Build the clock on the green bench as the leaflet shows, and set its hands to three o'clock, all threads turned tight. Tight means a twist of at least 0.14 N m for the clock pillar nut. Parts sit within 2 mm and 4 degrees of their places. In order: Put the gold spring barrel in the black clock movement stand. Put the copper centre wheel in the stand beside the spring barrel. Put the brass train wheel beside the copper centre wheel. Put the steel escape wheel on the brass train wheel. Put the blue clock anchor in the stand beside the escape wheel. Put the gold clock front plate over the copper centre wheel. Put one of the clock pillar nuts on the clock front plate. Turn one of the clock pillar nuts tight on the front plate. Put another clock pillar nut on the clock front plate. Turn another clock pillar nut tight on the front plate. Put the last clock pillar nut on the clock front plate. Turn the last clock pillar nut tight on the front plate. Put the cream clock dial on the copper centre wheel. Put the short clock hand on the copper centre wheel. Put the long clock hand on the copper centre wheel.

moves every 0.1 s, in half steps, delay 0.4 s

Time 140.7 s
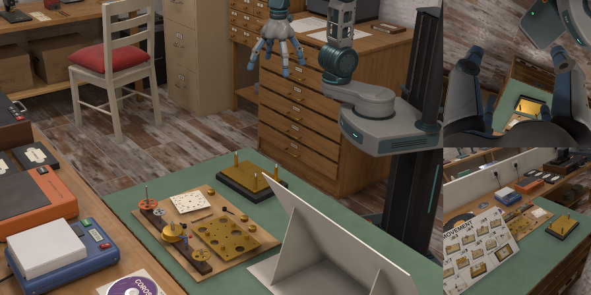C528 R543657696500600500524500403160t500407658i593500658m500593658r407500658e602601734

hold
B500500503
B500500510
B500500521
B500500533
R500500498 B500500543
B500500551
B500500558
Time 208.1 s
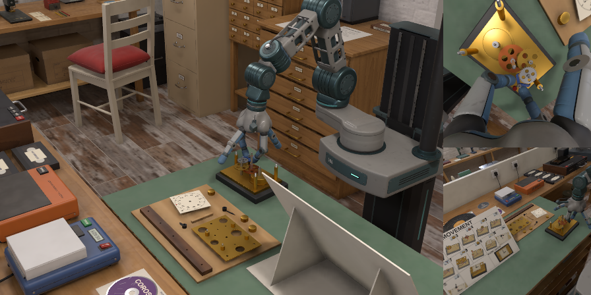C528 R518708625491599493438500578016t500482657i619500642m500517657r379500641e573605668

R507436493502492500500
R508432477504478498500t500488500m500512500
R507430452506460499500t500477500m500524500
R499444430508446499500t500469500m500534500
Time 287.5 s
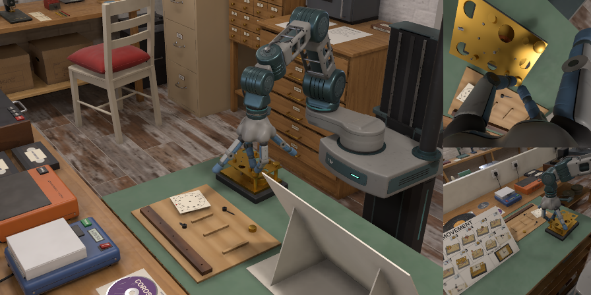C528 R520698593500600500549500413009t500486657i624500638m500514657r376500638e561610648

R500500500502388500500
R500500500502388500500
R502500500500396502500
R500504500500434500500
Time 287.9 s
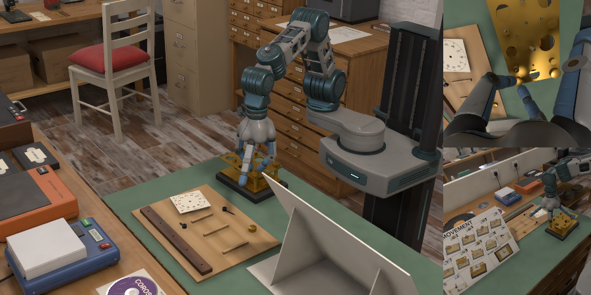C528 R520698593500600500597500476009t500486657i624500638m500514657r376500638e561610648

R498508500500476500500t500505500m500495500
R500506500500500500500
R500502500500514500500t500505500m500495500
R500502500500552500500t500505500m500499500
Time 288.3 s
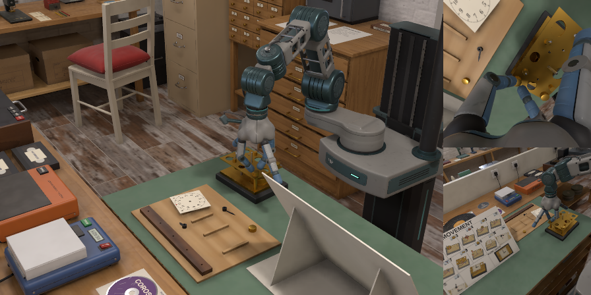C528 R521698593500600500585500552009t500486657i624500638m500514657r376500638e561609648

R500504500500590500500t500503498i499500501m500496497r501500501e504506502
R500504500500610500500i497500503m500495497r503500503
R502504500500614500500i495500504r505500504
R500504500500614500500i495500504r505500504
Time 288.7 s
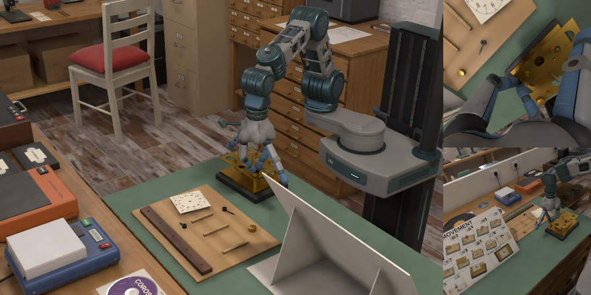C528 R520699593500600500581500559002t500490658i624500638m500511658r376500638e561609648

R500504500500612500500i496500503r504500503
R498502500500612500500i494500505r506500505e500506498
R498504500500612500500i494500505r506500505
R498504500500614500500
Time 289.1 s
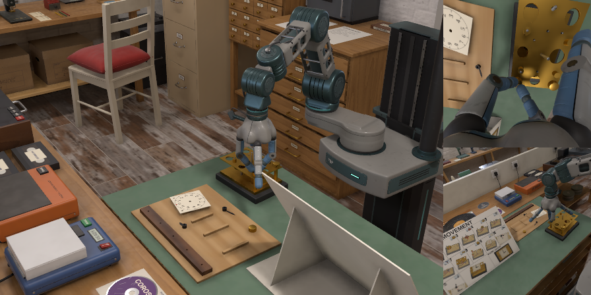C528 R520699593500600500600500491002t500490657i621500641m500511657r379500641e561610648

R498504500500614500500i499500500r501500500
R498504500500612500500i502500498r498500498e502506500
R498504500498612500500i501500499r499500499
R498504502498612500500i498500501r502500501
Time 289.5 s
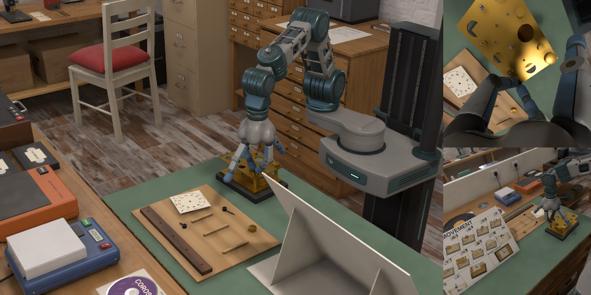C528 R521699593500600500562501422002t500490657i615500646m500511657r385500646e561610648

R498504502500612498500
R498504500500614498500
R498504502500614500500e502508500
R498504502500614500500
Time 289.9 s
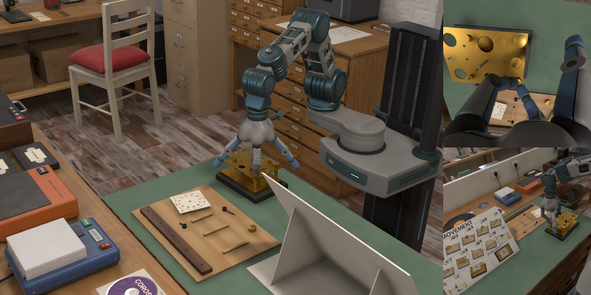C528 R521699593500600500486500401002t500490657i614500646m500511657r386500646e561611648

R498504502500614500500
R498504502500612500500
R500504502500612500500
R500504502500612500500e502506500
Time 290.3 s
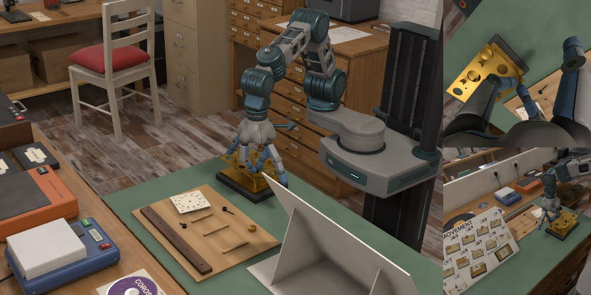C528 R521699593500600500418500442002t500489657i611500648m500511657r389500648e561611648

R500504502500614500500
R500504502500614500500
R500504502500612500500
R500504502500612500500e506508503
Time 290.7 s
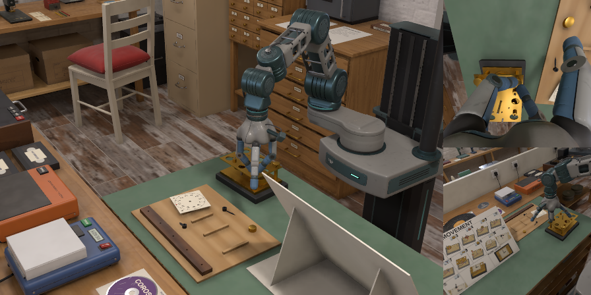C528 R520699593500600500402500520002t500489657i611500648m500511657r389500648e561611648

R500504502498612500500
R500504502498614500500
R500504500500606500500
R500504500500568500500
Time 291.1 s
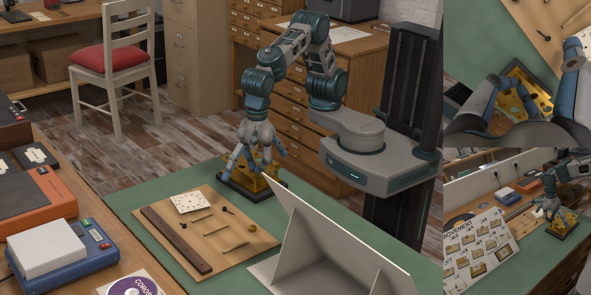C528 R520699593500600500447500585002t500489657i611500648m500511657r389500648e562612648

R500504500500526500500
hold
hold
R500500500
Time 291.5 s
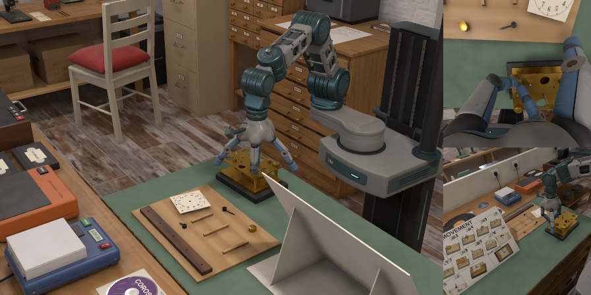C528 R520699593500600500524500597002t500489657i611500648m500511657r389500648e562613648

R500496500500492500500t500502499i503500498m500497499r497500498
R500496500500454500500t500499499i508500494m500501499r492500494
R500496500500414500500t500497500i510500493m500503500r490500493
R500498500500392500500i508500493m500504500r491500493e500502500
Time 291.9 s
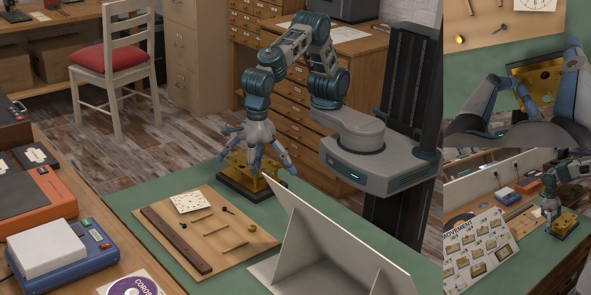C528 R520699593500600500535500594002t500489657i611500648m500511657r389500648e562613648

R500500500500388500500i506500495r494500495
R500500500500388500500
R500500500502388500500
R500500500502388500500
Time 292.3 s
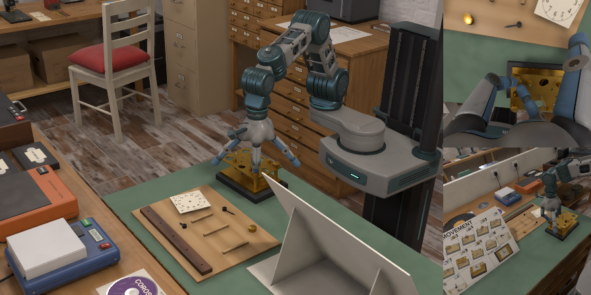C528 R520698593500600500494500600005t500488657i620500642m500512657r380500642e562612648

R500500500500388500500
R500500500500388500500e500502500
R500500500500388500500
R500500500500388500500
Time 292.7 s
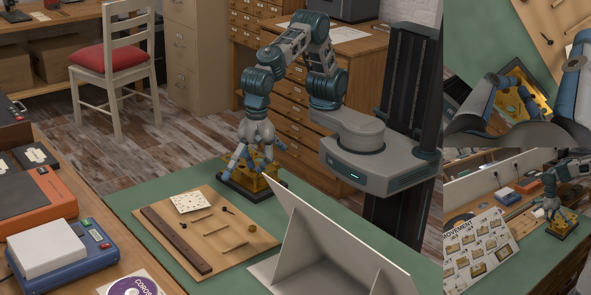C528 R520698593500600500423500564009t500486657i624500639m500514657r376500639e562612648

R498498500500388500500
R500500500500388500500
R502500500500388500500e502502500
R500500500502388502500
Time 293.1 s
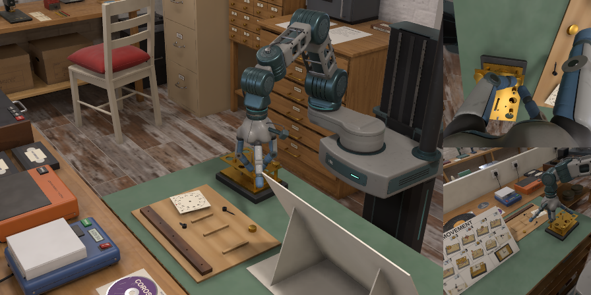C528 R521698593500600500401500487009t500486657i624500638m500514657r376500639e562612648

R500500500502388502500
R500500498500388500500
R500500500500388500500
R500500502500388500500
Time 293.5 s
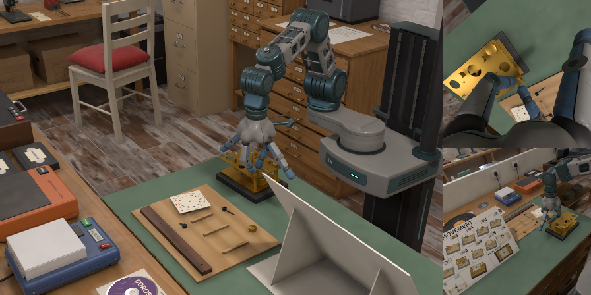C528 R520698593501600500442500419009t500486657i624500638m500514657r376500639e561611648

R500500500502388502500e502500498
R500500498502388502500
R502500500500388500500
R500500500500388500500
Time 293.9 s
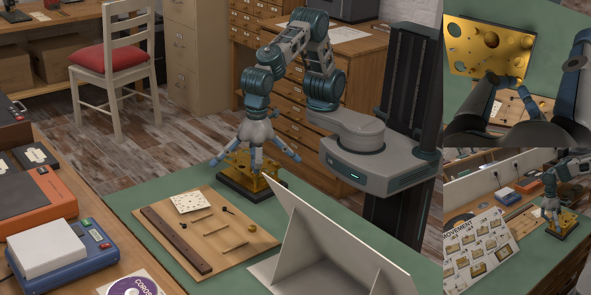C528 R520698593500600500519500402009t500486657i624500638m500514657r376500639e561610648

R500500500500388500500e502500502
R500498498500388502500
R500500500500388502500
R500502500502388500500
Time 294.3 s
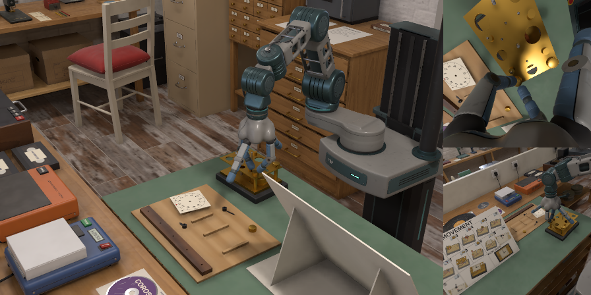C528 R520698593500600500585500447009t500486657i624500638m500514657r376500639e561610648

R500500500502396500500
R500504502500434500500
R500508500t500505500m500496500
R500506500500500500500e502508500
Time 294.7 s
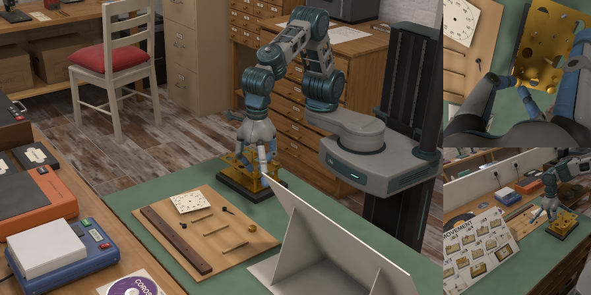C528 R520698593500600500597500526009t500486657i624500638m500514657r376500639e561609648

R500502500500516500500t500505500m500495500
R502504502500552500500t500505500m500498500
R500504500500590500500t500503498i499500501m500496498r501500501
R502506502500610498500i497500503r503500503
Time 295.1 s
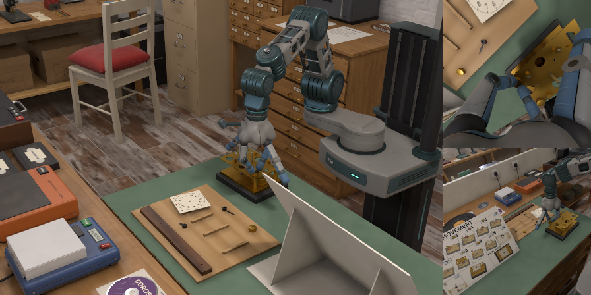C528 R520699593500600500579500561005t500488658i624500638m500513657r376500639e560609648

R502506500500614498500i496500504m500495497r504500504
R500504500500614498500i496500504r504500504e502510500
R500504500500614500500i496500503r504500503
R500504500500614500500
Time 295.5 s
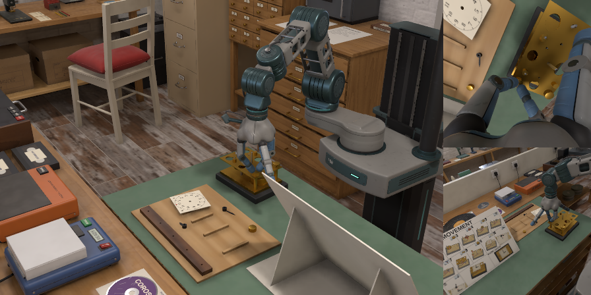C528 R520699593499600499598501522002t500491658i623500639m500512658r377500639e561609648

R500504500500614498500
R500504500500612498500i495500503r505500503
R500504500500612500500i494500504r506500504
R500504500500614500500
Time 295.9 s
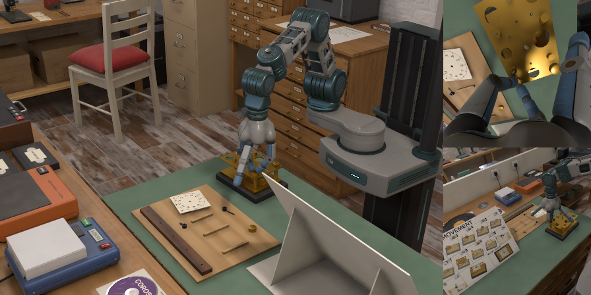C528 R520699593499600500583500444002t500490657i618500643m500511657r382500643e561610648

R500504500500614498500e498508498
R498504500500612498500
R498504500500612500500
R498504500500614500500
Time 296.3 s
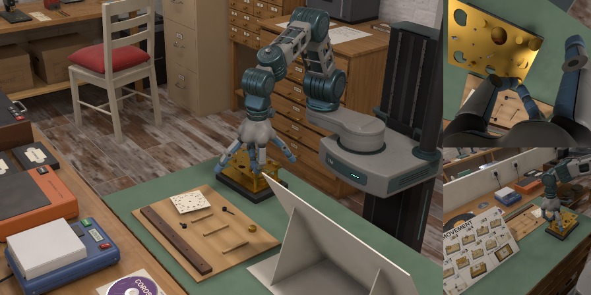C528 R521699593499600500516500401002t500490657i613500647m500512657r387500647e561610648

R498504500500614500500e504508502
R498504500498614500500
R498504500498614500500
R498504500500614500500
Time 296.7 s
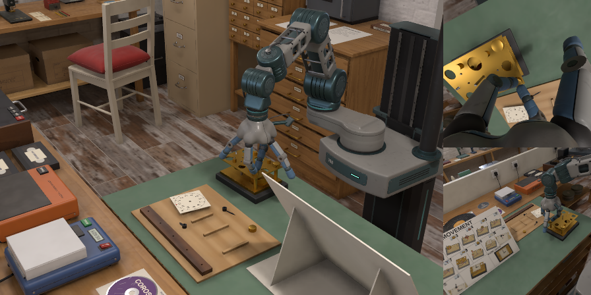C528 R521699593500600501440500420003t500490657i612500648m500511657r388500648e561611648

R498504500500614500500
R498504502500614500500
R498504502500614500500e504508502
R498506502500614500500
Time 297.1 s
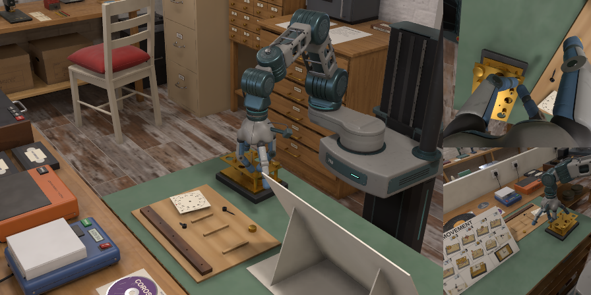C528 R521699593500600500401500489003t500490657i612500648m500511657r388500648e561612648

R500506502500612500500
R500506502500612500500
R500506502500614500500
R500506502500614500500e504508500
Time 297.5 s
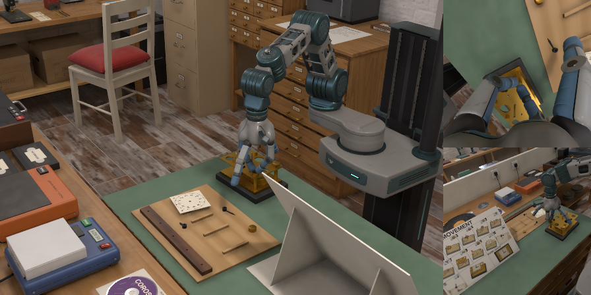C528 R521699593501600500424500565003t500490657i612500648m500511657r388500648e561612648

R500506502500606500500
R500506502500568500500
R500506502502528500500
hold
